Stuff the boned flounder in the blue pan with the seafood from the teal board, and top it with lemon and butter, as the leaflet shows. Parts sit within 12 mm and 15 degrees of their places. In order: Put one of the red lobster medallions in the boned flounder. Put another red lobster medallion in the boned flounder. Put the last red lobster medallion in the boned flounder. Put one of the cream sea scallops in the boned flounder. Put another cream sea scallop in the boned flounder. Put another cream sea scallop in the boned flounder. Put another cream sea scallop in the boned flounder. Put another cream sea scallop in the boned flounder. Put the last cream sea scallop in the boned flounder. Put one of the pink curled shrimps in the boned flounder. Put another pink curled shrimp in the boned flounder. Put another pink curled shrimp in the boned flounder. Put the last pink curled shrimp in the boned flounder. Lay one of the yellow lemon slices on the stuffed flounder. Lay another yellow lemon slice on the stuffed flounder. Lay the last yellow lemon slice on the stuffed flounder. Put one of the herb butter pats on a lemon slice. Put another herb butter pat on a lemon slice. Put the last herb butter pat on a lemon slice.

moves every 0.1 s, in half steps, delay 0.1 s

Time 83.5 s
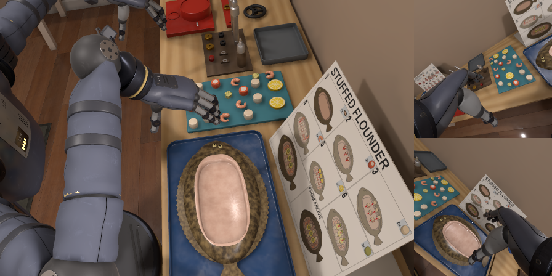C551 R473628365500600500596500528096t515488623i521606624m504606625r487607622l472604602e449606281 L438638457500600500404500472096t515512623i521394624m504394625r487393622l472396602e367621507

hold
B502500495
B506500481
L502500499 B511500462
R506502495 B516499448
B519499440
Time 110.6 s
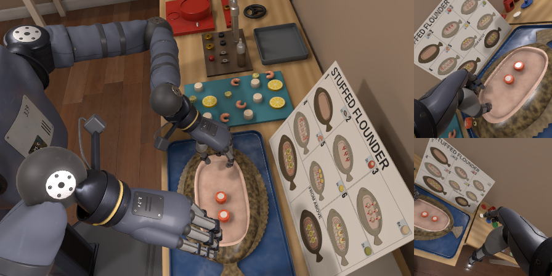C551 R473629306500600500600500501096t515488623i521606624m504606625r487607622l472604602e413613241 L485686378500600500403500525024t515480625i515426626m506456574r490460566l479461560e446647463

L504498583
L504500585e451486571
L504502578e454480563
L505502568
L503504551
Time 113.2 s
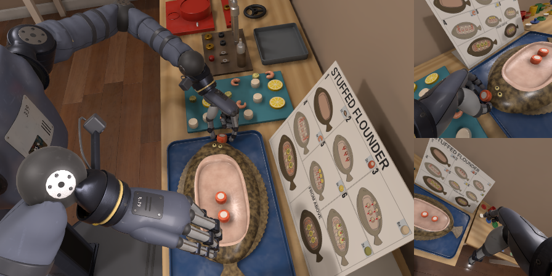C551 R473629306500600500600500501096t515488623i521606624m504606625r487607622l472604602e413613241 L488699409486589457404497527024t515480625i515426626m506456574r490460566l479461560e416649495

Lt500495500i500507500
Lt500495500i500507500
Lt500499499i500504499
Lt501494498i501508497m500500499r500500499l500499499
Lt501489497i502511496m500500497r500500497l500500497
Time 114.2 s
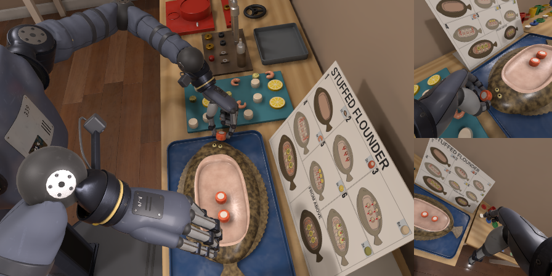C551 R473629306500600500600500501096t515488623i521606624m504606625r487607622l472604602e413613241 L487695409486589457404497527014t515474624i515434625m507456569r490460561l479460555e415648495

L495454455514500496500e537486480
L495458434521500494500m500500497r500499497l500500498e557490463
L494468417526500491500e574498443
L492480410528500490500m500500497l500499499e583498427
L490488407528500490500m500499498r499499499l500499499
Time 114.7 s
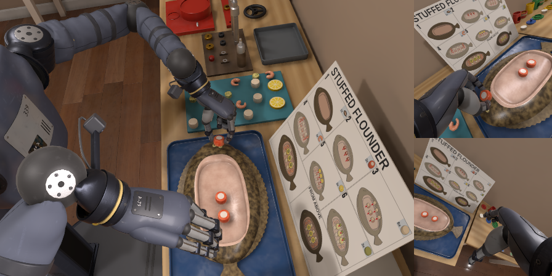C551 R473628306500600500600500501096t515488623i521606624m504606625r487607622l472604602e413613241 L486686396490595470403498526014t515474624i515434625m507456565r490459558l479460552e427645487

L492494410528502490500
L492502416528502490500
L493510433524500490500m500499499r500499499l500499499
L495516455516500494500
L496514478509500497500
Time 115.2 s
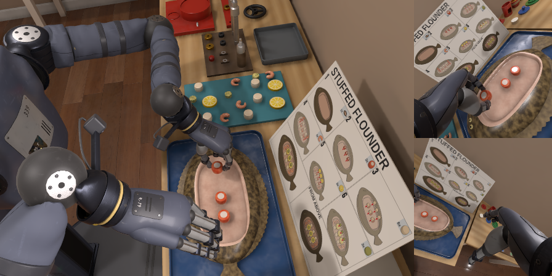C551 R473629306500600500600500501096t515488623i521606624m504606625r487607622l472604602e413613241 L485686373499600497404500526015t515474624i515434625m507455563r490458556l478458551e447645463

L498508493
hold
hold
hold
L500514500
L502530499
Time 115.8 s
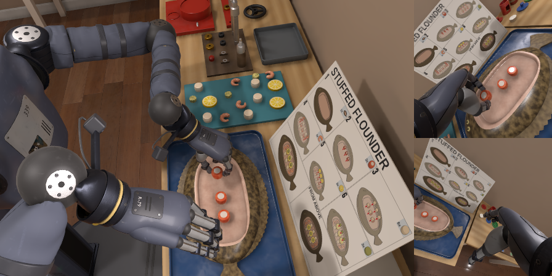C551 R473629306500600500600500501096t515488623i521606624m504606625r487607622l472604602e413613241 L485687371500600500404500526015t515474624i515434625m507454563r490458556l478458551e449646459

L502536501
L500530500500502500500e497506503
L500522500e498504499
L502512501
L500506500
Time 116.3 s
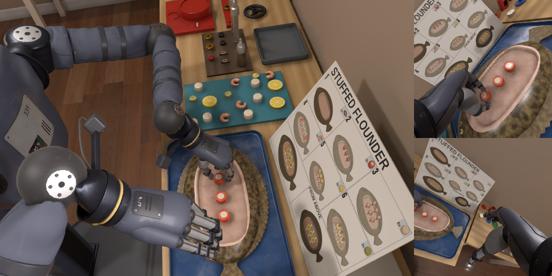C551 R473628306500600500600500501096t515488623i521606624m504606625r487607622l472604602e413613241 L485695371500600500404500527015t515474624i515434625m507454563r490458556l478458551e448649459

hold
hold
Lt501494499i501506499
L500502500t501500500i500501500
L500500500t500502500i500499500
L500494500t500503500i500498500
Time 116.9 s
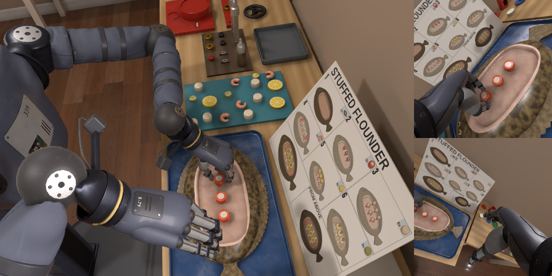C551 R473629306500600500600500501096t515488623i521606624m504606625r487607622l472604602e413613241 L485696371500600500404500527015t515474624i515434626m507454563r490458556l478458551e447649459

L498480499t499503500i500496500
L497466503t500504500i500494500m500501503r500501502l500501501
L494454519t500502500m500502507r500503503l501502505
L487450538m500502507r500501506l500501504
L477458562m500501507r500500504l501502503
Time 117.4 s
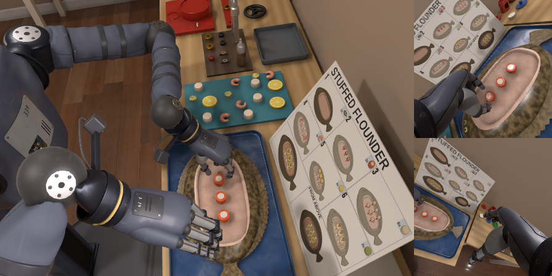C551 R473629306500600500600500501096t515488623i521606624m504606625r487607622l472604602e413613241 L484689373500600500404500527023t515479624i515427626m507456566r490459558l478460552e448646460

L471468581r500501503l500501504e463474574
L469482589501500502500m500500503r500500502l501501504e452476582
L469490591r500500502l500499503
L469498591r500500502l500500502
L467504590r500500502
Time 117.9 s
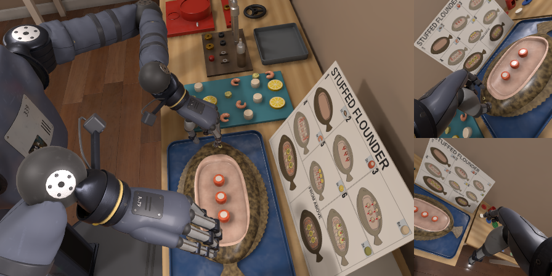C551 R473628306500600500600500501096t515488623i521606624m504606625r487607622l472604602e413613241 L477682394500600500404500527023t515479624i515427626m507457573r490460564l479461559e436641480

L467510590
L470512587
L473518577
L477522564m500499501
L485522543
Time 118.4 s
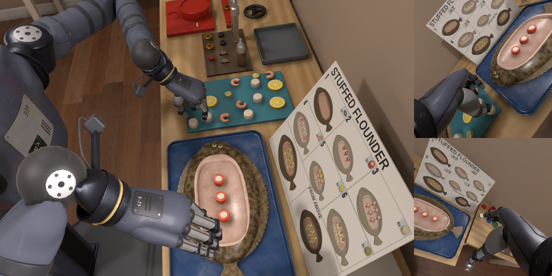C551 R473628306500600500600500501096t515488623i521606624m504606625r487607622l472604602e413613241 L468684418500600500404500527023t515479624i515427626m507457574r490460565l478461560e413638499

L491520524
L497514510
hold
hold
hold
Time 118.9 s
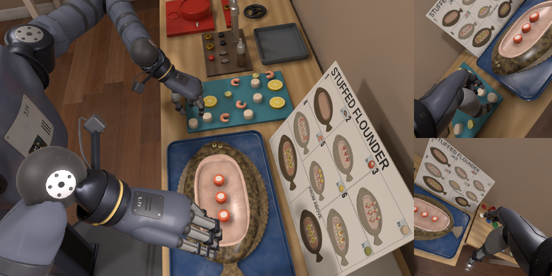C551 R473629306500600500600500501096t515488623i521606624m504606625r487607622l472604602e413613241 L466689424499600500404499527023t515479624i515426626m507456574r490460565l478461560e405637503

L500518500501500498500
L501534498
L501538498e502508499
L500534500
L500524500
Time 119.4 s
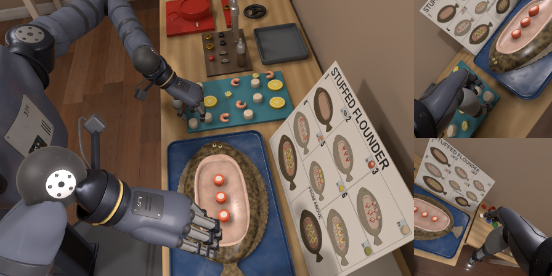C551 R473629306500600500600500501096t515488623i521606624m504606625r487607622l472604602e413613241 L466695424500600501404500527023t515479624i515426626m507456574r490460565l478461560e405638503

L500514500
L499506502
hold
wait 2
Lt500495500i500506500
hold
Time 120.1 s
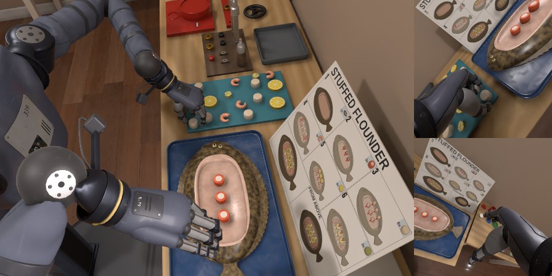C551 R473628306500600500600500501096t515488623i521606624m504606625r487607622l472604602e413613241 L466698424500600501404500527023t515479624i515426626m507456574r490460565l478461560e405640502

Lt500496500i500506500
Lt500496500i500506500
Lt500496500i500506500
Lt500499500i500503499
Lt501495499i501507498m500500499r500500499l501500499
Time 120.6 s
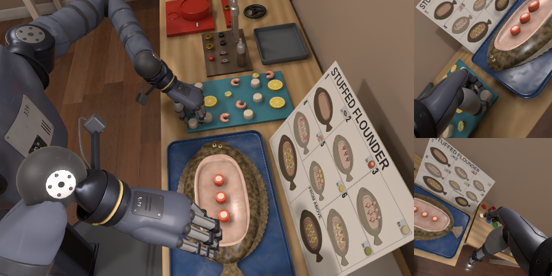C551 R473628306500600500600500501096t515488623i521606624m504606625r487607622l472604602e413613241 L466698424500600501404500527014t515474625i515434626m507456574r490460565l478461560e405640502

Lt501490498i502510497m500500497r500500497l501500497
L500494500t501488497i502511497
L500484500t500487497i501512497m500500497r500500497l501500497
L502470492500504500500m500500497r500500497l501499497
L503456482500512500500m500500497
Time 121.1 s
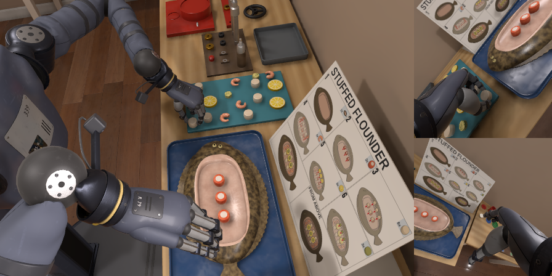C551 R473629306500600500600500501096t515488623i521606624m504606625r487607622l472604602e413613241 L466697424500600500404500527013t515473624i516435626m507456571r490460562l479461557e405639503

L506452460500518500500t501488497m500500497r500500497l500500498
L509458434500524500500m500500497l500500498
L513466414500526500500e577502458
L516474405500526500500m500500497r500499498l500499498
L516480398498526499500
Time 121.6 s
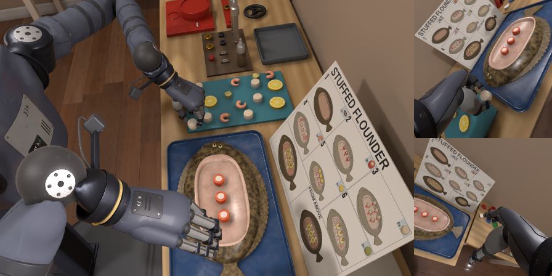C551 R473628306500600500600500501096t515488623i521606624m504606625r487607622l472604602e413613241 L468686411500600500410500544013t515473624i515436626m507456567r490460558l479460553e417638497

L514484398498526499500m500500497
L514490398500526500500m500499498r499498499l500499499
L516494398500526500500
L516496398498526499500e561498422
L514498398498526499500
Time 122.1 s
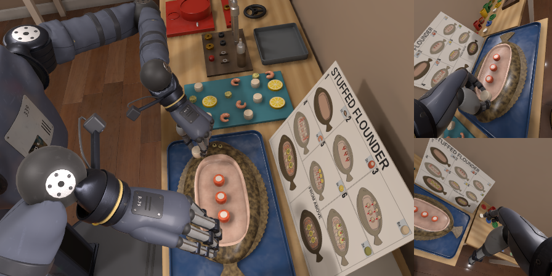C551 R473628306500600500600500501096t515488623i521606624m504606625r487607622l472604602e413613241 L473682383500600501424500565013t515473624i515436626m507455563r490458556l478459551e438641477

L516502398498526499500
L516506398498526499500
L514510406498526499500
L512514418498526499500
L510516438499522498500
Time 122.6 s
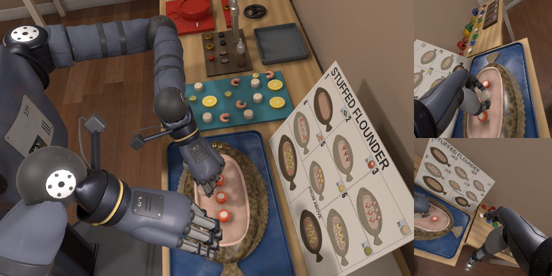C551 R473629306500600500600500501096t515488623i521606624m504606625r487607622l472604602e413613241 L477683355500600500443500582013t515473624i515436626m507455563r490458556l478459551e451642454

L505518462499516498500
L501516482
L502508494500502500500
hold
hold
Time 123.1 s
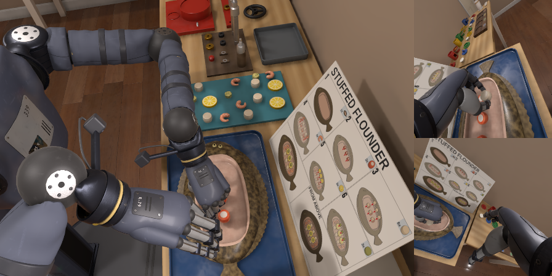C551 R473629306500600500600500501096t515488623i521606624m504606625r487607622l472604602e413613241 L479687345500600500453500588013t515473624i515436626m507455563r490458556l478459551e454644445

L500516500
L502532499
L501534498e497514497
L500528500e498508499
L499522502
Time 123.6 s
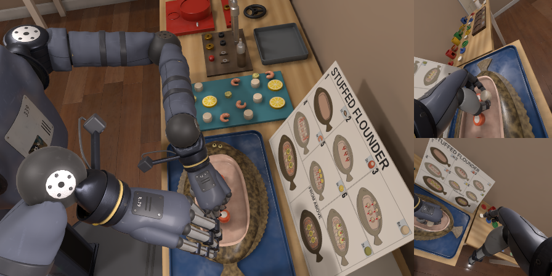C551 R473628306500600500600500501096t515488623i521606624m504606625r487607622l472604602e413613241 L479692344500600500453500588013t515473624i515436626m507455563r490458556l478459551e453646445

L499514502
L500506500
hold
L500500500
hold
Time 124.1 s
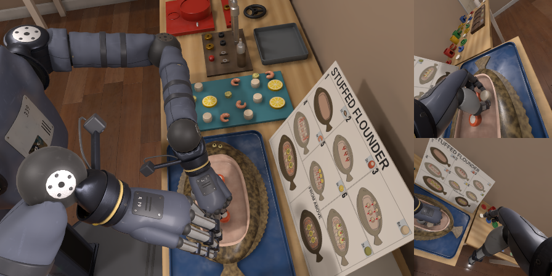C551 R473629306500600500600500501096t515488623i521606624m504606625r487607622l472604602e413614241 L479696344500600500453500588013t515473624i515436626m507455563r490458556l478459551e453648445

Lt501491498i502509498r500499500
L500500500t500497499i500503499
L500502500t500501500i500499500r500501500
L500500500t500502500i500498500r500501500
L500494500t500503500i500497500
L500478500t500504500i500496500
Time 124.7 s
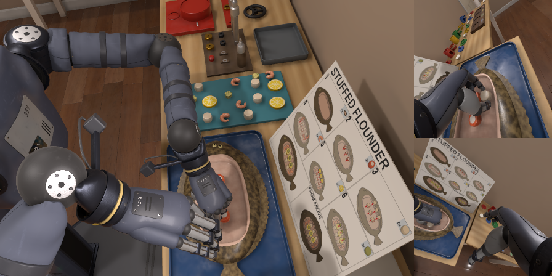C551 R473628306500600500600500501096t515488623i521606624m504606625r487607622l472604602e413614241 L479696345500600500453500588017t515475624i515433626m507455563r490458556l478459551e453648445

L499464504t500505500i500493500m500501505r500500503l500500503
L499454525500502500500t500503500i500495500m499501506r500501504l500501503
L499454552500504500500m499500506r500501507l501502506
L498462577500504500500m500500506
L497472593500504500500m500501504r500500504l500500503
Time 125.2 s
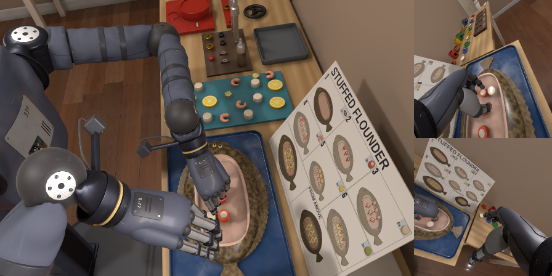C551 R473629306500600500600500501096t515488623i521606624m504606625r487607622l472604602e413614241 L479686350500600500455500589024t515480624i515426626m506456569r490459561l478460555e452643451

L499482602499504502500m500501503r500500502l500500502e463484589
L498488604499504502500m500500502r500500502e455486589
L499494602502504501500e449490585
L499498602502504501500e445492579
L498500604501504502500e443490573
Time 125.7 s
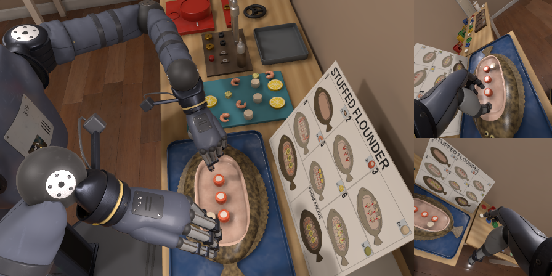C551 R473628306500600500600500501096t515488623i521606624m504606625r487607622l472604602e413613241 L478682377501600500458501591024t515480624i515426626m506456574r490459566l478461559e441640474

L496502603499506502500e438492567
L499504602500506500500e435492562
L499508602
L497512601502504501500
L497514599
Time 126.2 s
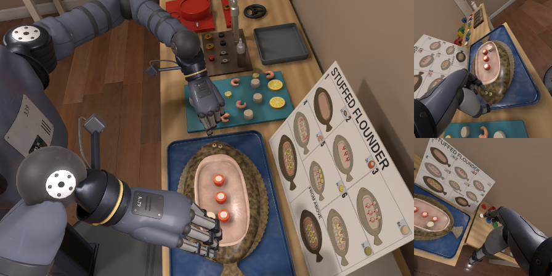C551 R473628306500600500600500501096t515488623i521606624m504606625r487607622l472604602e413613241 L477683408501600500462501592024t515480624i515426626m506456574r490459566l478461559e423637493

L498516589499504502500
L498520575499504502500
L500520550502504501500
L502518530
L500510513
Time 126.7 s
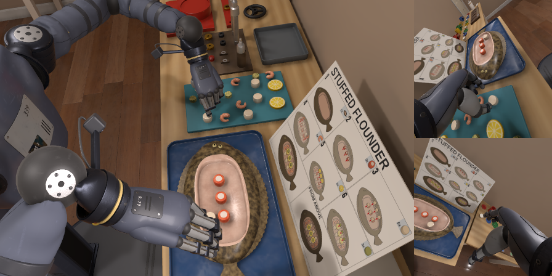C551 R473628306500600500600500501096t515488623i521606624m504606625r487607622l472604602e413613241 L476688428500600500465500594024t515480624i515426626m506456574r490459566l478461559e410637501

L499504504500500500500
hold
L500500500
L500502500
L501518498
L501534498
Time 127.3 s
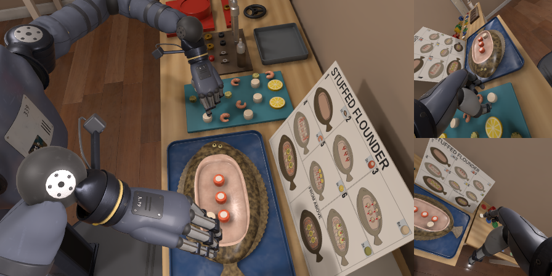C551 R473628306500600500600500501096t515488623i521606624m504606625r487607622l472604602e413613241 L476689429500600500465500594024t515480624i515426626m506456574r490459566l478461559e409637501

L501538498
L501534498
L500524500
L500514500
L500506500
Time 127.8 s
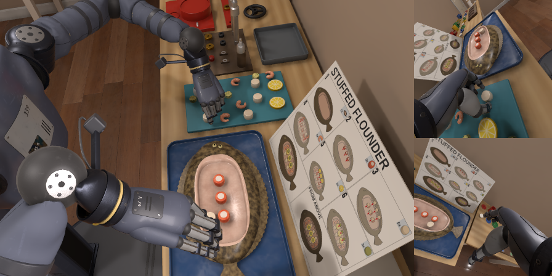C551 R473628306500600500600500501096t515488623i521606624m504606625r487607622l472604602e413613241 L477697429500600500465500594024t515480624i515426626m506456574r490459566l478461559e409640501

hold
hold
Lt500496500i500506499
Lt500495500i500507499
Lt500495500i500506500
Lt500496500i500504500
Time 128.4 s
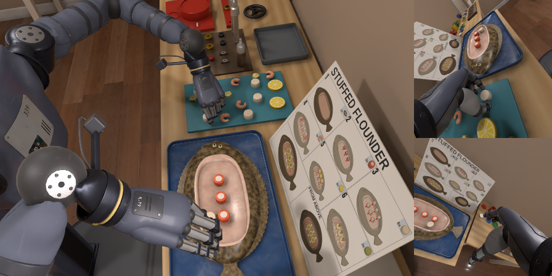C551 R473628306500600500600500501096t515488623i521606624m504606625r487607622l472604602e413613241 L477698429500600500465500594019t515477624i515431625m506456574r490459566l478461559e409640500

Lt500496500i500504500
Lt500501500
Lt501497499i501504499
Lt501492498i501508498m500500497r500500498l501500498
Lt501487497i501510497r500500497
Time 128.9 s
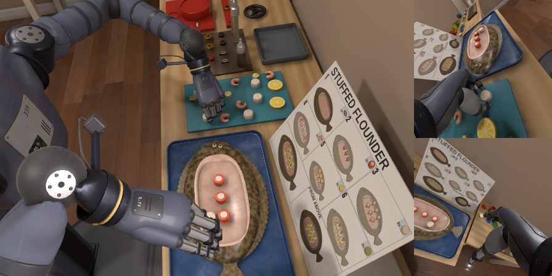C551 R473629306500600500600500501096t515488623i521606624m504606625r487607622l472604602e413613241 L477698429500600500465500594014t515475624i516435625m506456574r490459566l478461559e409640500

L498490499m500500497r500500497l501500497
L499476498i502511497m500500497r500500497e501486502
L504460487m500500497r500500497l500500498
L507452471500502500500m500500497r500500497l500500498
L513454443500504500500m500500497r500500497l500499498
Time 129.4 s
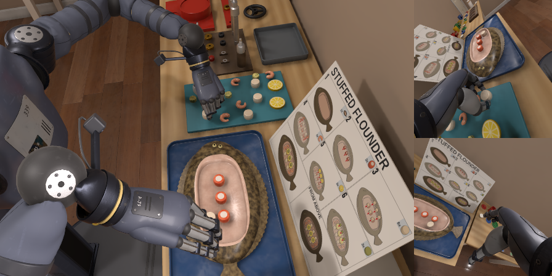C551 R473628306500600500600500501096t515488623i521606624m504606625r487607622l472604602e413613241 L477692427500600500465500594013t515473624i516435625m507456569r490460561l479461555e410638501

L518462420500504500500
L521470404500504500500m500500497r500499497l500499498
L523478396e578500442
L523484394500502500500e578498434
L523488394500504500500m500499498r500499499l500499499e573500430
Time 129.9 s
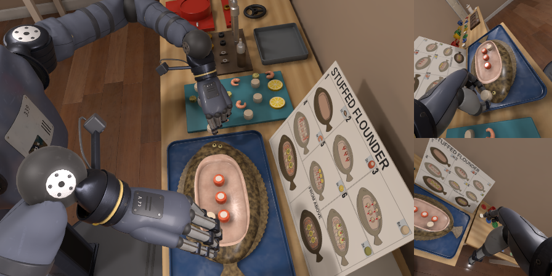C551 R473628306500600500600500501096t515488623i521606624m504606625r487607622l472604602e413613241 L483683403500600500469500595013t515473624i516435625m507456564r490459557l479459552e426638490

L523492396
L523494394500502500500
L523498394499504498500i501510497r499499499
L523502394499504498500
L523504394e544500411
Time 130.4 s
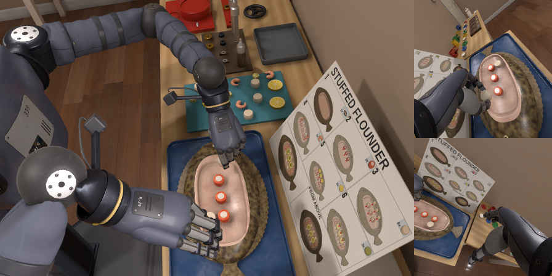C551 R473629306500600500600500501096t515488623i521606624m504606625r487607622l472604602e413613241 L490682374500600500472500596013t515473624i516435625m507455563r490458556l478458551e445639469

L522508398500502500500e538496407
L521512408500504500500
L517516424499504498500
L511518449
L507518471
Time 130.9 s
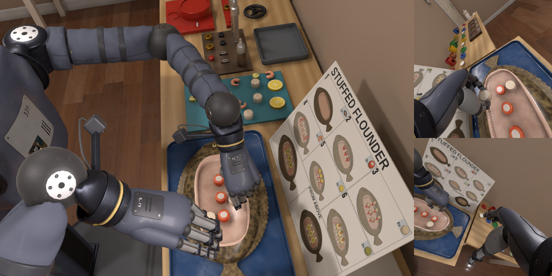C551 R473629306500600500600500501096t515488623i521606624m504606625r487607622l472604602e413613241 L495685349499600500475499597013t515473624i516435625m507455563r490457556l478458551e455640444

L503510489
hold
L500500500
hold
L500502500
L500516500500502500500
